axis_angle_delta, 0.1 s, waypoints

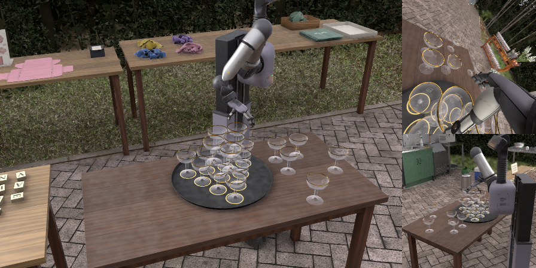R 216 -430 249, -1 2 -100, 100 9 0, 81, tips 12 -21 97, 18 100 98, 4 100 99, -11 101 96. Base. Camera 1043 -1778 1055, -54 69 -48, 80 61 -3

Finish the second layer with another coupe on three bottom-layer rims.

position: 6.4 -0.2 1.0; rotation: 0.62 0.55 -0.56 0.5; thumb: 0.0 0.0 0.0; index: 0.0 0.1 -0.1; middle: 0.0 0.0 0.0; ring: 0.0 0.0 0.0
base: 0.1 0.0 0.0
